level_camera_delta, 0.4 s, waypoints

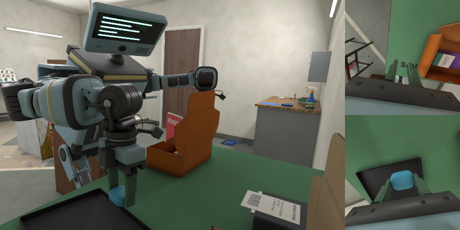R -102 272 441, 0 100 0, 71 0 -71, 55. L 152 236 1011, 0 100 0, -57 0 -82, 26. Base. Camera 358, 1 20 98, 100 -4 0

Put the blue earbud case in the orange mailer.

R491463580500502500495 L500501500 B500500500
